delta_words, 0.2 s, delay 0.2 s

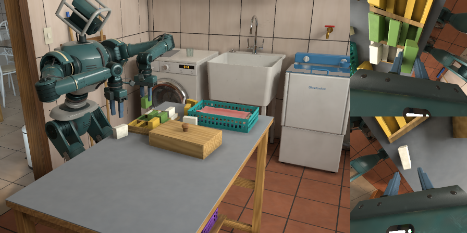R -275 569 1560, 0 100 -1, 74 0 -67, 44. L -156 566 1778, 0 100 1, -92 0 39, 27. Base. Camera 693, 0 35 94, 100 1 0

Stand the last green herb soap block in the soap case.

R left 6 down 2 away 1 cw 1 L left 12 down 5 near 26 cw 3 close 27 B500500500
